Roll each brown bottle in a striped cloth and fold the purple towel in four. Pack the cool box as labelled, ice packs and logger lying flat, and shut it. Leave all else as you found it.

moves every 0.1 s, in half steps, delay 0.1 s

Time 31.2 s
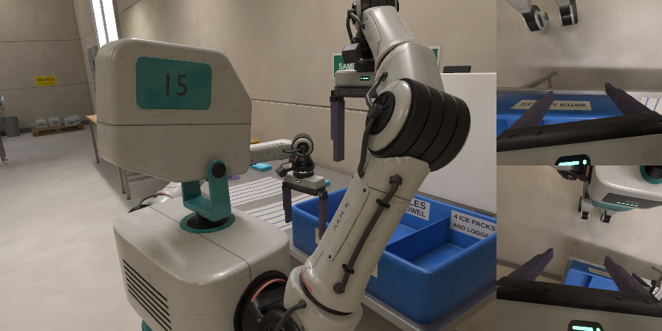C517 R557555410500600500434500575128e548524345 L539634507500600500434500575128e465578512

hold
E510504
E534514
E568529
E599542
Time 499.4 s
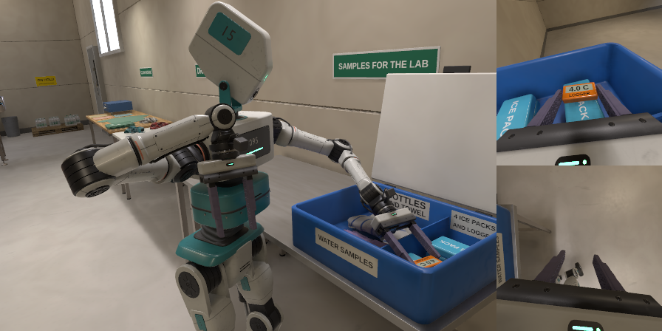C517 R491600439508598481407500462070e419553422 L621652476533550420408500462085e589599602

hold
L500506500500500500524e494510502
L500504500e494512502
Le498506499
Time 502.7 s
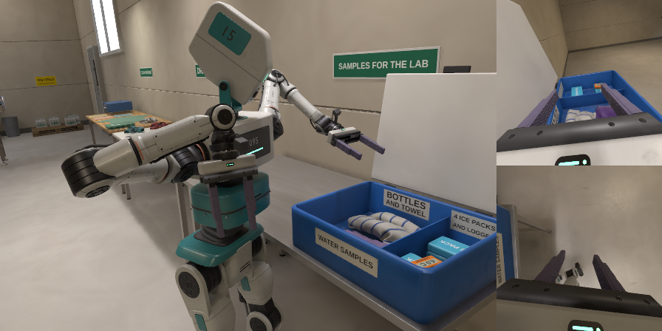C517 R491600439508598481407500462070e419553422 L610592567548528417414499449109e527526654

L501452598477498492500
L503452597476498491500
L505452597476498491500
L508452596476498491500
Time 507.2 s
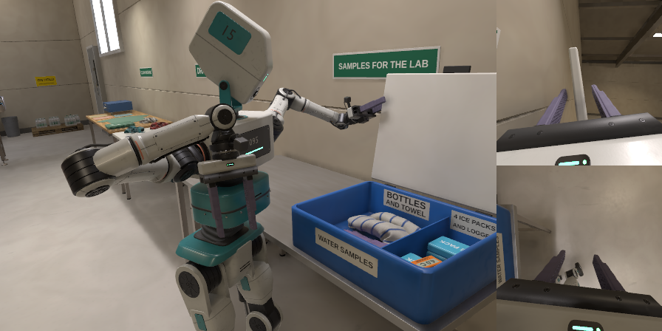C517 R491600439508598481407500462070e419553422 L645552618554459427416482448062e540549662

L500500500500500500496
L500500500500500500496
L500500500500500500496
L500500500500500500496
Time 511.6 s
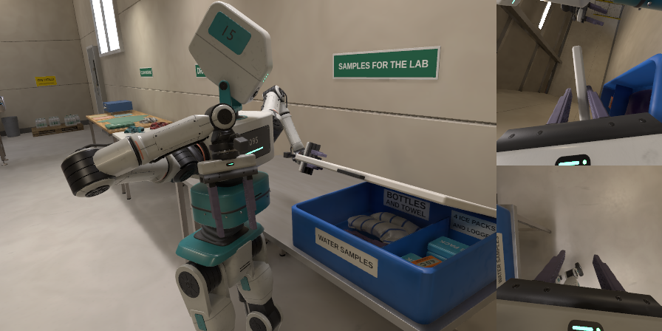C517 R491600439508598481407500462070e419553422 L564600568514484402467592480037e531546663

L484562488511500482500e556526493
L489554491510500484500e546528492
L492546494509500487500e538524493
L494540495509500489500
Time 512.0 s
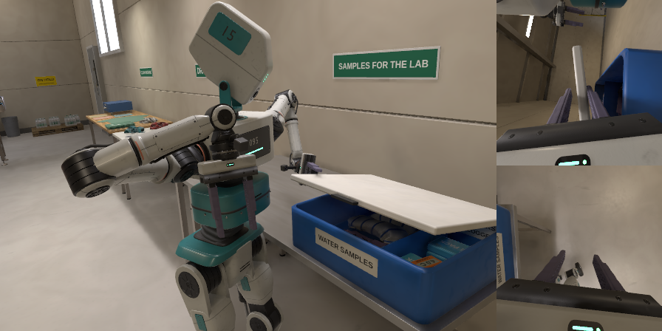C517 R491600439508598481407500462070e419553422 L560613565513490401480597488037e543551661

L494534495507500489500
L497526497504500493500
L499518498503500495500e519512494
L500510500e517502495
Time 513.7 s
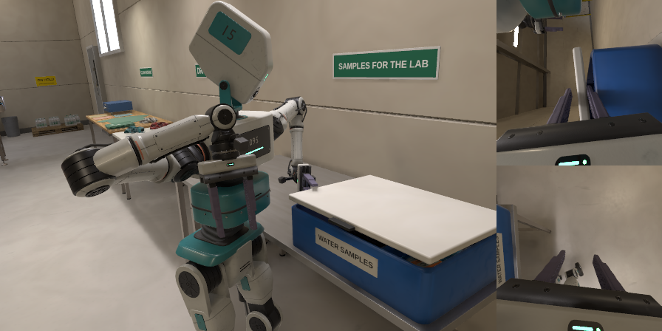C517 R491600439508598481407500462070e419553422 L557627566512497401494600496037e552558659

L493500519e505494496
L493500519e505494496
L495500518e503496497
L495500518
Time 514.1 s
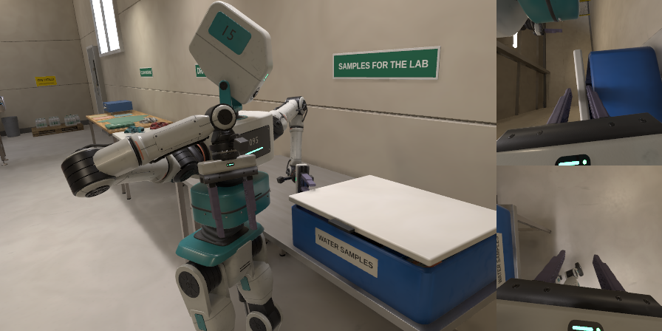C517 R491600439508598481407500462070e419553422 L556627569512498401494600497038e552557659

L495500518
L493498519
L494500527
L493500533
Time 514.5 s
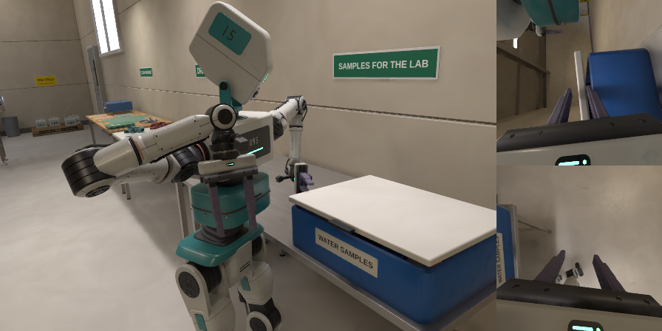C517 R491600439508598481407500462070e419553422 L555627574512498401494600497038e552556659

L493502531e507496496
L495500525e509496495
L498500515e507500496
L499502509e502500499
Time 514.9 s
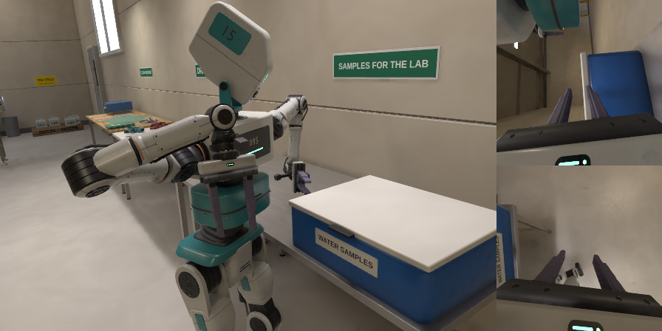C517 R491600439508598481407500462070e419553422 L553627580512497401494600497037e553555658

hold
hold
hold
L503494516500498500540
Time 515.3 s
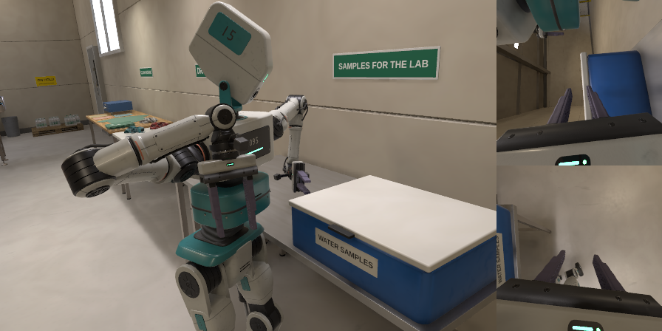C517 R491600439508598481407500462070e419553422 L553627581512497401494600497037e553555658

L506486534499496502540
L510480553497492505540
L514476567497490505540
L516474573498490507540
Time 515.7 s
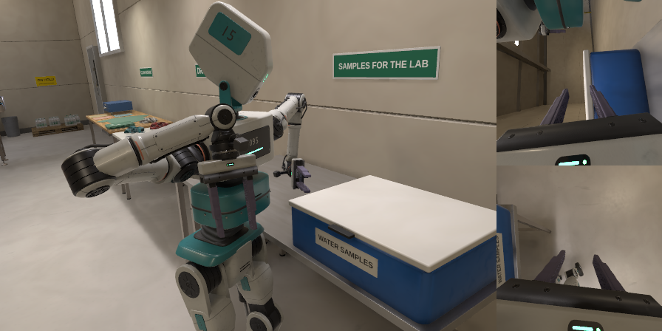C517 R491600439508598481407500462070e419553422 L554625588515497401493600496064e552552658

L516474573498490507540
L516474573495488506540
L513474571495488506540
L512480559497490505529
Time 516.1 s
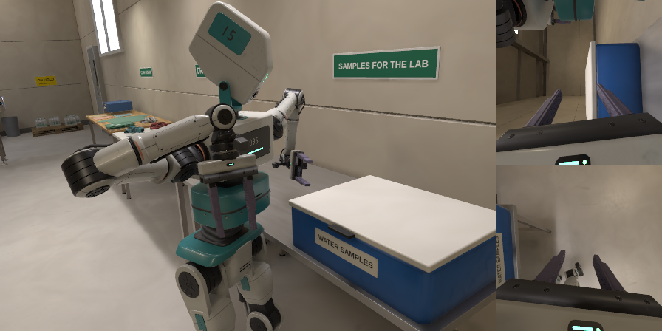C517 R491600439508598481407500462070e419553422 L558619604523496403488599493099e550548657

L509484543499494504500
L506490527499496502500
L503494516
L502498506498498501500
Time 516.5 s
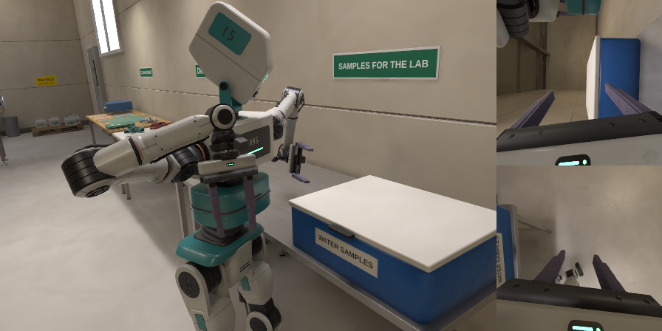C517 R491600439508598481407500462070e419553422 L560616615528496404485599492128e550547657

hold
hold
hold
hold
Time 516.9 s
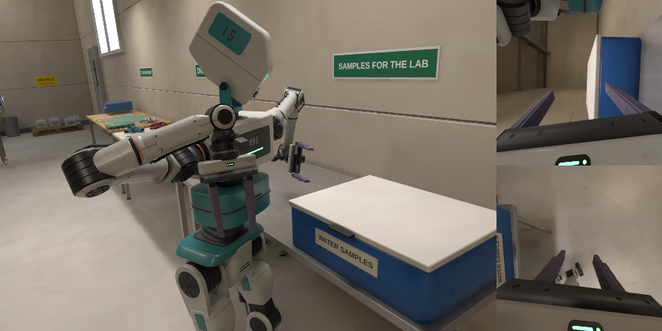C517 R491600439508598481407500462070e419553422 L560615615529496404485598491128e550547657

hold
L500500500
hold
hold
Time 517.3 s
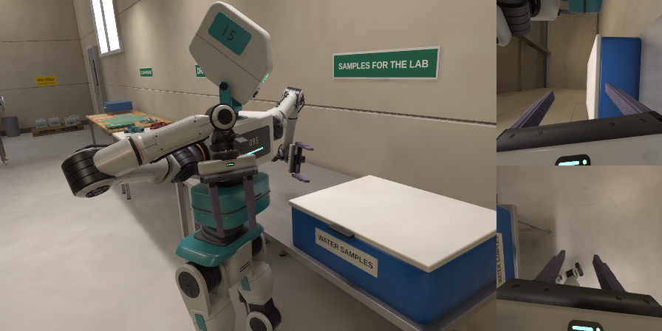C517 R491600439508598481407500462070e419553422 L560615615529496404485598491128e550547657

hold
hold
hold
hold
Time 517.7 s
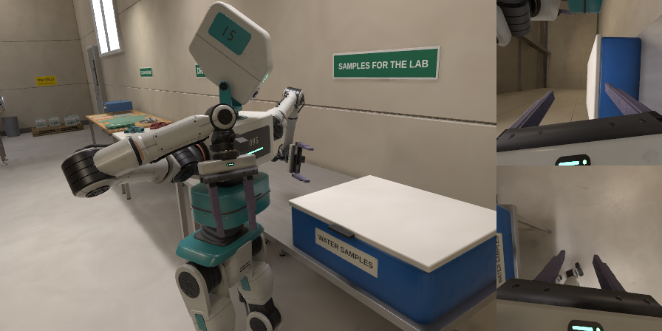C517 R491600439508598481407500462070e419553422 L560615615529496404485598491128e550547657

done
